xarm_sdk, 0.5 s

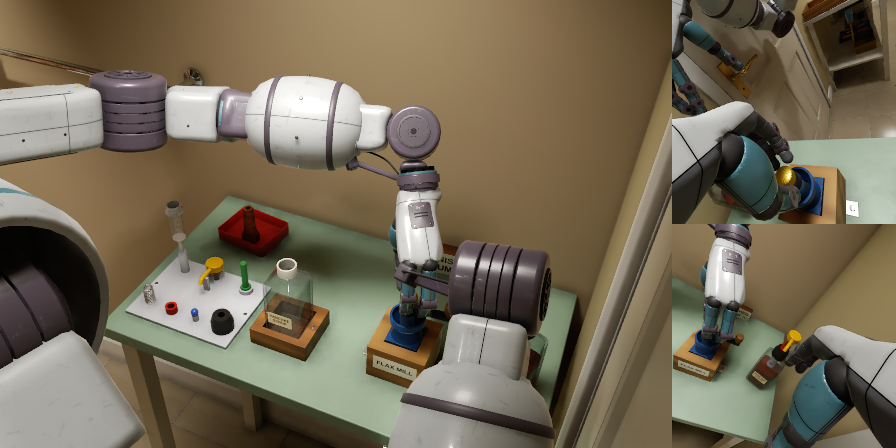R 484 -479 254, 0 0 -100, 100 0 0, 119, tips 21 -14 152, 30 130 154, 6 130 155. L 602 -293 166, -1 0 -100, 72 69 -1, 33, tips 23 -32 153, 34 -84 155, 8 -85 154. Camera -100 -635 918, 65 44 -62, 57 -82 0
right.set_servo_cartesian([484.2, -479.0, 254.4, -180.0, 0.0, 90.0])
right.set_gripper_position(850)
right.move_thumb(21.3, -13.5, 151.9)
right.move_index(30.0, 129.6, 153.6)
right.move_middle(5.7, 130.2, 154.5)
left.set_servo_cartesian([601.8, -293.3, 165.9, -179.5, -0.3, 133.7])
left.set_gripper_position(234)
left.move_thumb(23.4, -31.5, 153.2)
left.move_index(33.6, -84.0, 154.6)
left.move_middle(8.4, -85.2, 154.5)

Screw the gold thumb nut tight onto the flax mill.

right.set_servo_cartesian([484.3, -478.9, 254.6, -180.0, 0.0, 90.0])
left.set_servo_cartesian([601.4, -293.1, 165.6, -180.0, -0.4, 153.4])
left.set_gripper_position(243)
left.move_thumb(21.6, -30.6, 153.4)
left.move_index(33.5, -84.3, 154.8)
left.move_middle(8.4, -85.6, 154.5)
